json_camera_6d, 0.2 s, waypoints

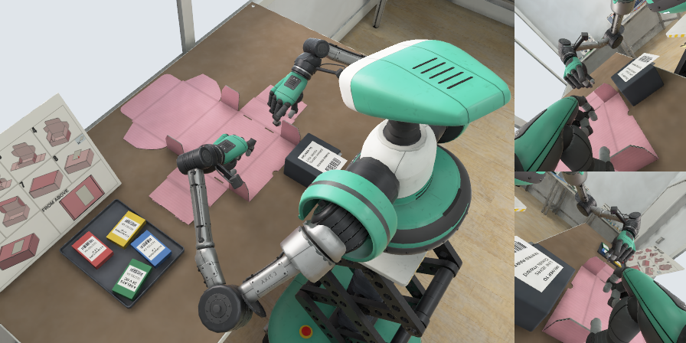R 74 -139 1424, -20 75 63, -57 44 -69, 29, tips 16 17 107, 16 78 107, 6 44 74, -10 40 66, -21 39 59. L -42 -19 1335, 13 40 91, -59 77 -25, 29, tips 16 -17 107, 16 -78 108, 6 -44 75, -10 -40 66, -21 -39 60. Base. Camera 1164, 3 -59 -80
{"right": {"position": [0.074, -0.139, 1.424], "rotation": [0.795, 0.500, -0.342, -0.573, 0.435, -0.694], "gripper": 0.029, "thumb": [0.016, 0.017, 0.107], "index": [0.016, 0.078, 0.107], "middle": [0.006, 0.044, 0.074], "ring": [-0.010, 0.040, 0.066], "little": [-0.021, 0.039, 0.059]}, "left": {"position": [-0.042, -0.019, 1.335], "rotation": [0.795, 0.506, -0.335, -0.593, 0.765, -0.250], "gripper": 0.029, "thumb": [0.016, -0.017, 0.107], "index": [0.016, -0.078, 0.108], "middle": [0.006, -0.044, 0.075], "ring": [-0.010, -0.040, 0.066], "little": [-0.021, -0.039, 0.060]}, "base": [0.000, 0.000, 0.000]}

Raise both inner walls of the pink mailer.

{"right": {"position": [0.104, -0.171, 1.448], "rotation": [0.800, 0.494, -0.341, -0.567, 0.439, -0.697], "gripper": 0.029, "thumb": [0.016, 0.016, 0.107], "index": [0.016, 0.078, 0.108], "middle": [0.006, 0.044, 0.074], "ring": [-0.010, 0.040, 0.066], "little": [-0.021, 0.039, 0.060]}, "left": {"position": [-0.072, 0.013, 1.311], "rotation": [0.794, 0.505, -0.338, -0.593, 0.765, -0.251], "gripper": 0.029, "thumb": [0.015, -0.016, 0.107], "index": [0.016, -0.078, 0.107], "middle": [0.006, -0.043, 0.074], "ring": [-0.010, -0.040, 0.067], "little": [-0.021, -0.039, 0.060]}, "base": [0.000, 0.000, 0.000]}
